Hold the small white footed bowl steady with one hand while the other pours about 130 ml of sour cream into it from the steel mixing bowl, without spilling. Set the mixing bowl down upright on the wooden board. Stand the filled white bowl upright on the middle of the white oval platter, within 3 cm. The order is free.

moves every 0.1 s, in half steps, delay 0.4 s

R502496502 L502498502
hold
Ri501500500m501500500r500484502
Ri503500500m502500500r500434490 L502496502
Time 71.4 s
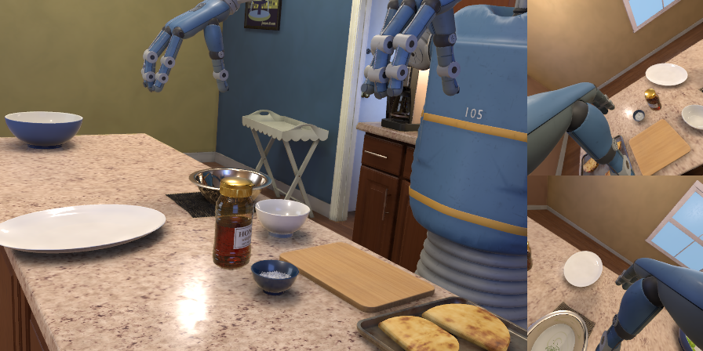C514 R456536615500600500416500447154t526483696i537667699m507668700r478668694e560409685 L566518498500600500584500553154t527517696i537333698m507332700r478331694e700427487

R502498502i504500500m503500500r502407454
Rm503500500r504422417
Rr504465427
hold
Rr500500489
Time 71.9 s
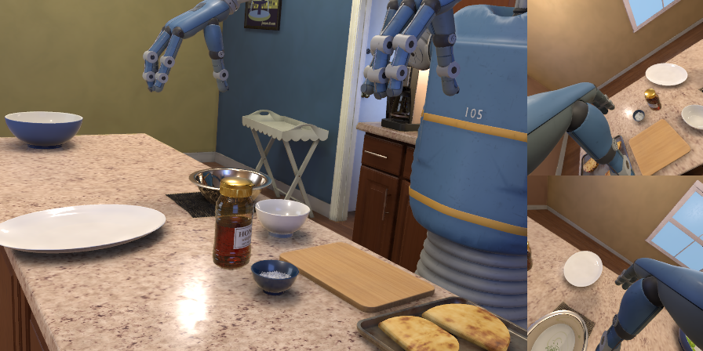C514 R456536615500600500416500447154t526483696i539667699m508668700r478620691e560409685 L566518498500600500584500554154t527517696i537333698m507332700r478331694e700427487

hold
L502498502e486488511
Le486464533
Le483444556
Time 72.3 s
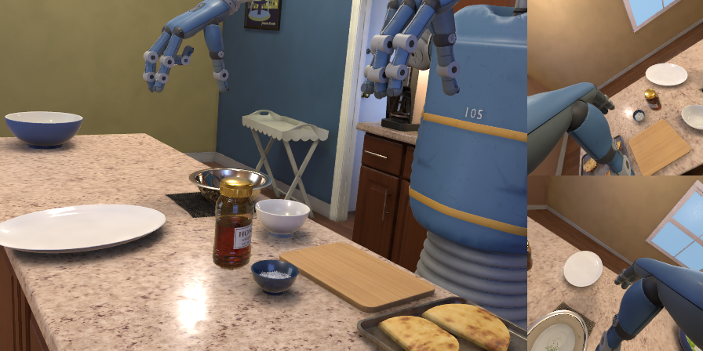C514 R456536615500600500416500446154t526482696i541667699m511668700r482564608e560410685 L566517498500600500584500554154t527517696i537333698m507332700r478331694e700427487

Le480432571
Le477430577
Le474432582
Le470436584
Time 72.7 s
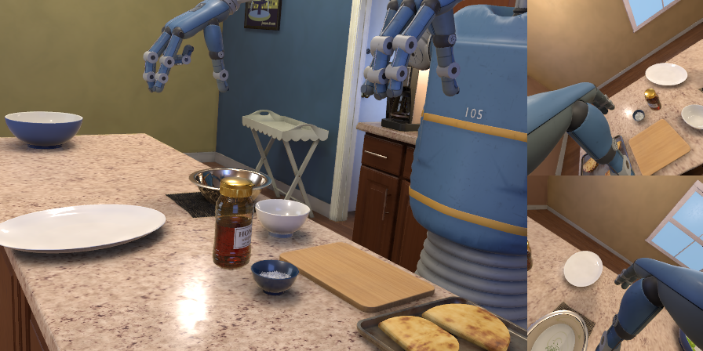C514 R456536615500600500416500446154t526482696i541667699m511668700r481564607e560410685 L566518498500600500585500553154t527517696i537333698m507332700r478331694e700426488

Le466440585
Le462444586
Le460450586
Le458456585
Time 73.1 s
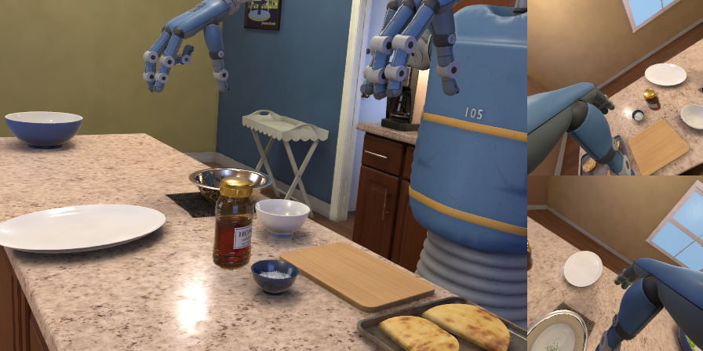C514 R456536615500600500416500446154t526482696i541667699m511668700r481564607e560409685 L566518498500600501585499553154t527517696i537333698m507332700r478331694e699414500

Le455462581
Le455466577
Le454472571
Le455478567
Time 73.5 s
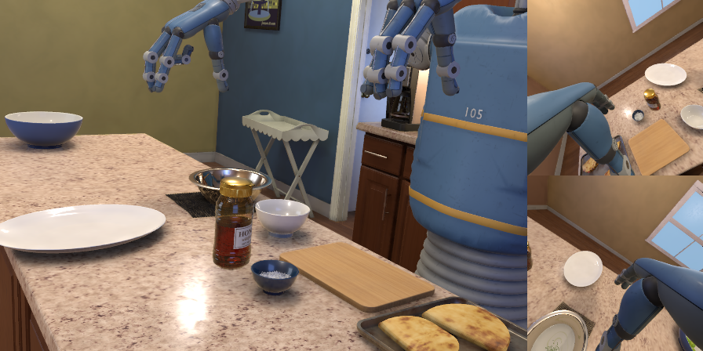C514 R456536615500600500416500446154t526482696i541667699m511668700r481564607e560410685 L566518498500600501585499553154t527517696i537333698m507332700r478331694e696405514

Le456482561
Le457486556
Le458488552
Le460492548
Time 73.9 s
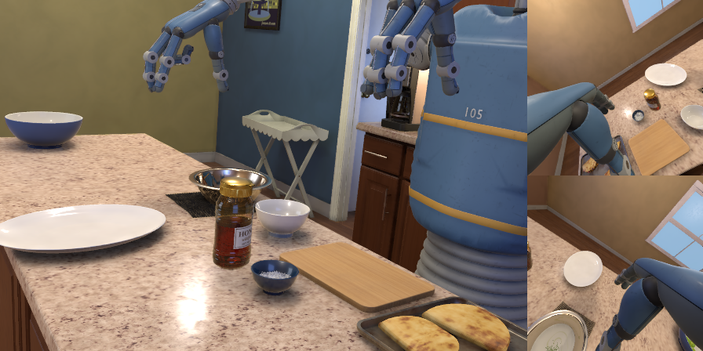C514 R456536616500600500416500446154t526482696i541667699m511668700r481564607e560410685 L566518498500600500585500553154t527517696i537333698m507332700r478331694e691398528

Le459494544
Le460496540
Le462498537
Le463498533
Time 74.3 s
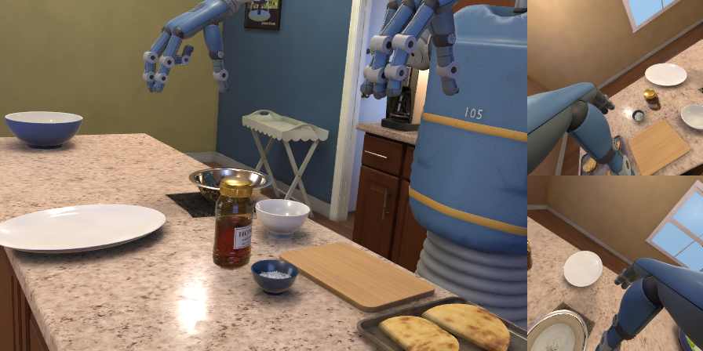C514 R456536616500600500416500446154t526482696i541667699m511668700r481564607e560410685 L566518498500600500585500553154t527517696i537333698m507332700r478331694e687395538

Le463500531
Le462500529
Le464502529
Le464504527
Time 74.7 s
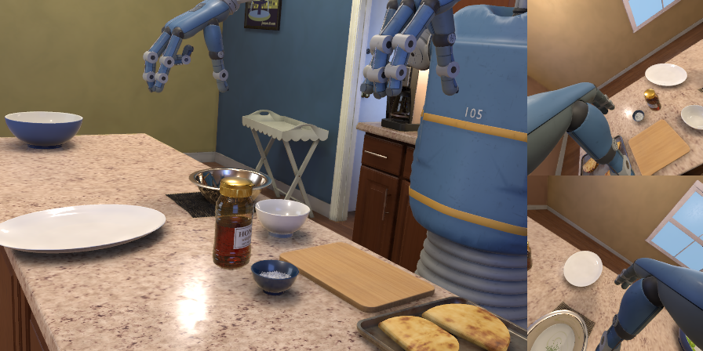C514 R456536616500600500416500446154t526482696i541667699m511668700r481564607e560410685 L566518498500600500585500553154t527517696i537333698m507332700r478331694e683394546

Le466504526
Le464504527
Lt500499500i500501500m500502500r500502500e466504524
L498502513498502502500t500491502i500510501m500510500r500510500
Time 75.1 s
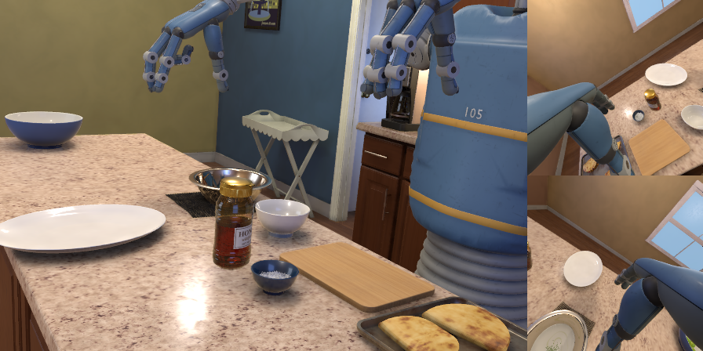C514 R456536616500600500416500446154t526482696i541667699m511668700r481564607e560410685 L566518498500600500585500553154t527517696i537333698m507332700r478331694e680393552

L493512528499506506500t500489501i500512501m500512500r500512500
L483524554498512511500t500484501i500513500m500512500r500512500
L475538578498516514500t500488500i500512500m500512500r500512500
L466546595497520519500t500488500i500512500m500512500r500512500
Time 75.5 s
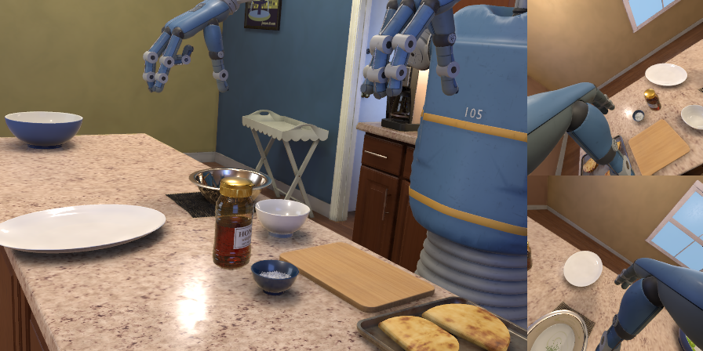C514 R456536616500600500416500446154t526482696i541667699m511668700r481564607e560410685 L565517498500600500585500553154t527516697i537335699m507334700r478333694e677393558

L462552606498522521500t500488500i500513500m500512500r500512500
L459552611498524523500t500488500i500512500m500512500r500512500
R504496499 L459554613500526522500t500489500i500512500m500512500r500512500
L459554611500526522500t500490500i500512500m500512500r500512500
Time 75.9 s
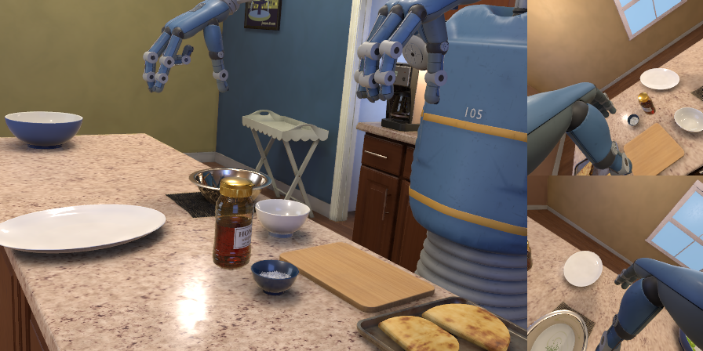C514 R456536616500600500416500446154t526482696i541667699m511668700r481564607e560410685 L562522507494600499588506548121t527498698i537353700m507350699r478350694e677393559

L459554611500526522500t500491500i500512500m500512500r500512500
L459554611500524522500t500491500i500512500m500512500r500512500e428534448
L459554613500526522500t500491500i500512500m500512500r500512500e418540448
L459554611500526522500t500491500i500505500m500512500r500512500
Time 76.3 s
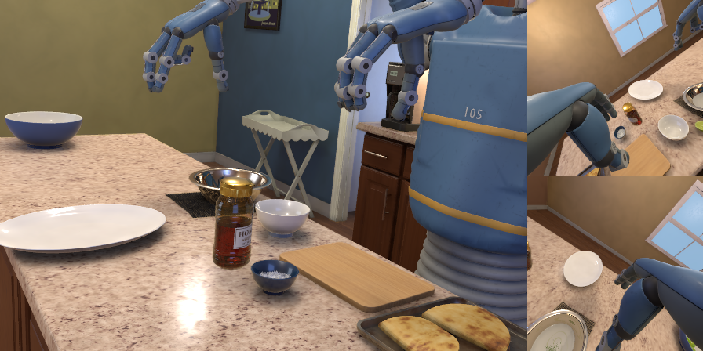C514 R456536616500600500416500446154t526482696i541667699m511668700r481564607e560410685 L554531525482598497592518535091t527484698i537368700m507366700r478366694e673394557

L459556611500526522500t500491500i500505500m500505500r500505500
L457556611502526522500t500497500i500501500m499500500r500504500
L457556613502526520500t500494499i500507499m500502499
L457556613502526520500t500497500i500502500m500503500
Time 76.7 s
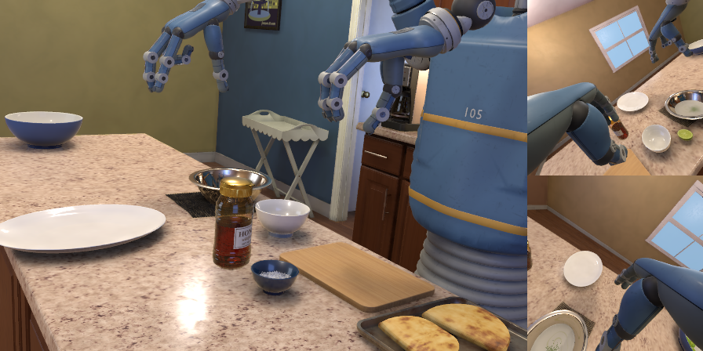C514 R456536616500600500416500446154t526482696i541667699m511668700r481564607e560410685 L546540543470595498593530522064t527473698i537384700m507381700r478381694e663398553

L457556611500526522500t500496500i500502500m500502500
L459556611500526522500t501486498i500506499m500504499
L457556611500526522500t500499500i501500500m500501500
L456556609500526522500i500498500e393602480
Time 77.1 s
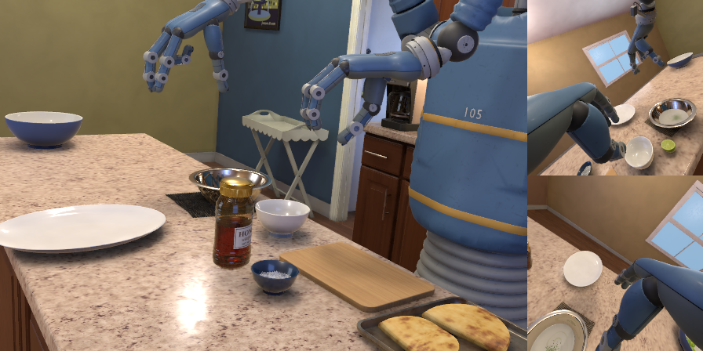C514 R456536616500600500416500446154t526482696i541667699m511668700r481564607e561409685 L538549561459591502591541509052t527465698i537389699m507386699r478387694e648405550

L458556607500524522500t499506501i500495501m500498501e399614459
L459558599500522520500e407624435
L461558588499520518500e414622450
L462560574499518516500e424622450
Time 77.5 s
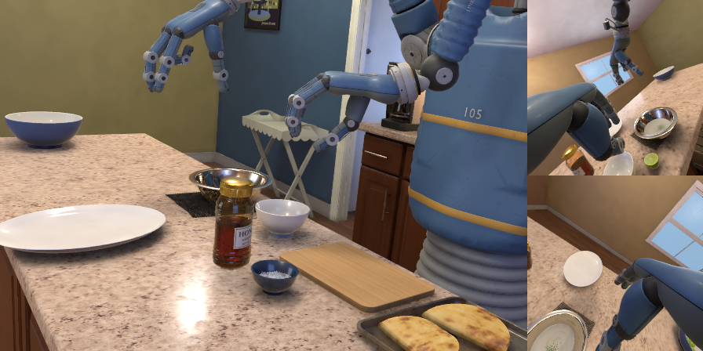C514 R456536616500600500416500446154t526482696i541667699m511668700r481564607e561409685 L530558579449585508585552495042t527458697i537391699m507389699r478387694e630417551

L464562559500514512500e435620455
L467566542501510508500e444612461
L470566526e455604463
L476560512e466596457
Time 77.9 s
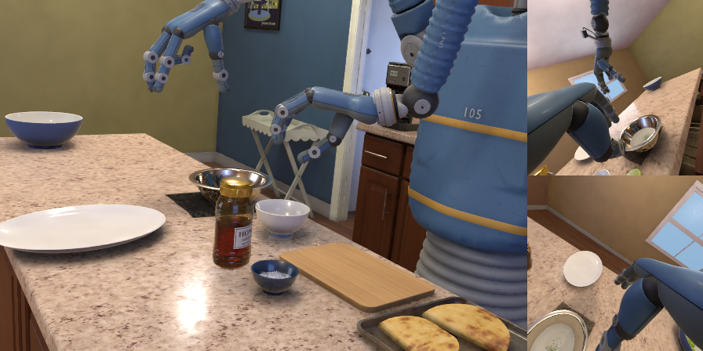C514 R456536616500600500416500446154t526482696i541667699m511668700r481564607e561409685 L522567596441580513578561485049t527462698i537388700m507387700r478387694e615434546

L481552505e475586460
L488534500e485562470
L496518499
hold
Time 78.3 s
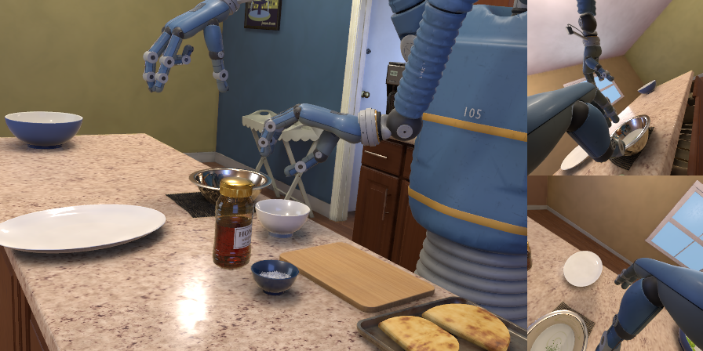C514 R456536616500600500416500446154t526482696i541667699m511668700r481564607e561409685 L516578603438577516575564480049t527462698i537388700m507387700r478387694e606451541

hold
hold
hold
hold
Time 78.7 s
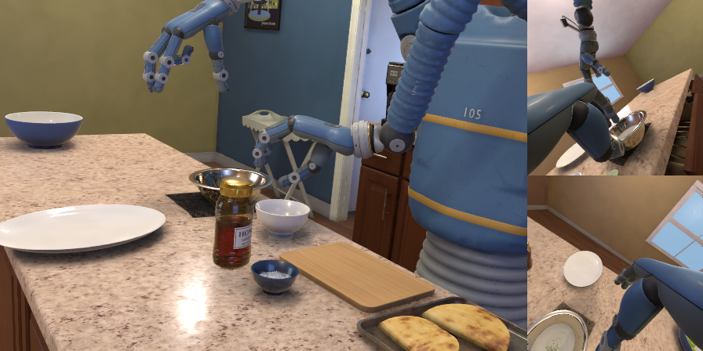C514 R456536616500600500416500446154t526482696i541667699m511668700r481564607e561409685 L513584604438577516574564480049t527462698i537388700m507387700r478387694e603461536

hold
R506494499 L504496497
R508492499 L506494497
hold
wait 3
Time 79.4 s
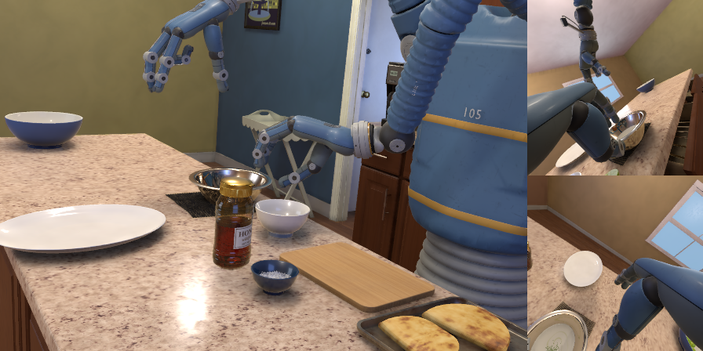C514 R456536616500600500416500446154t526482696i541667699m511668700r481564607e561409685 L513584604438577516574564481049t527462698i537388700m507387700r478387694e603461536

L494510503
L489522504
L483534505
L479536506
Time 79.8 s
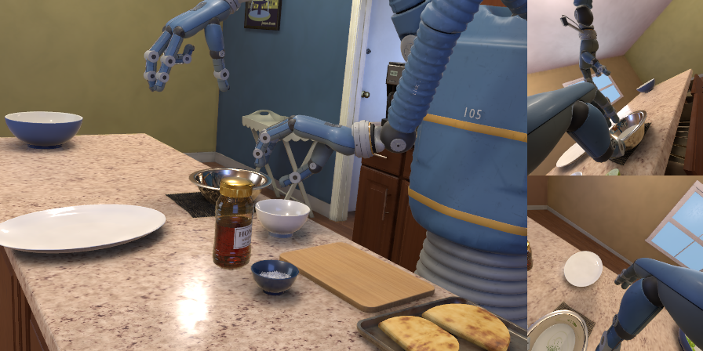C514 R457535616500600500416500446154t526482696i541667699m511668700r481564607e561409685 L514584603438577516574564481049t527462698i537388700m507387700r478387694e603461536

L479536506
L479538508e484560491
L481534505e488564478
L483530505e491564473
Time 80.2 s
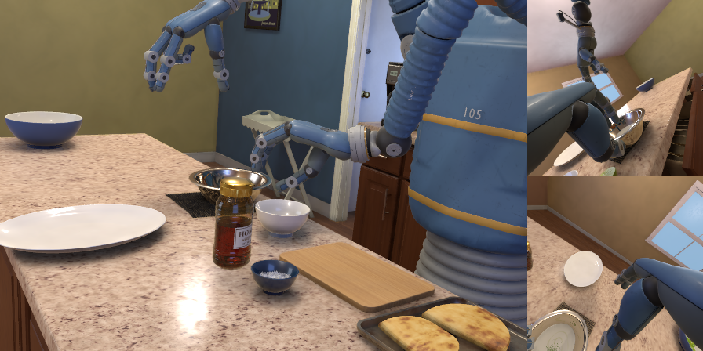C514 R456536616500600500416500446154t526482696i541667699m511668700r481564607e561409685 L511588604438577516575564480049t527462698i537388700m507387700r478387694e602464537

L490518502e495546481
L496508501500500502500e496530491
Le499514494
hold
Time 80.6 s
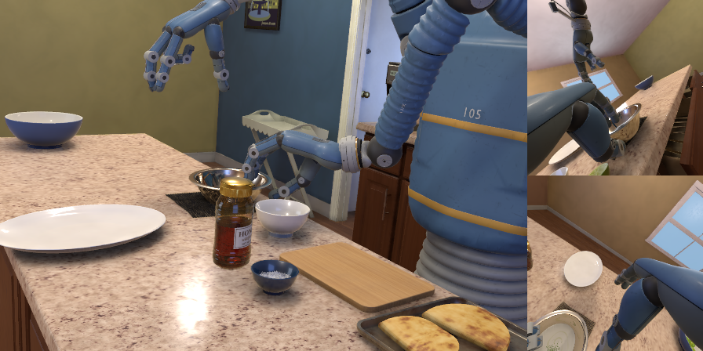C514 R456536616500600500416500446154t526482696i541667699m511668700r481564607e561409685 L507595605439577516575564480049t527462698i537388700m507387700r478387694e599471536

L504496499
hold
Lt500495500i500505500m500505500r500505500
hold
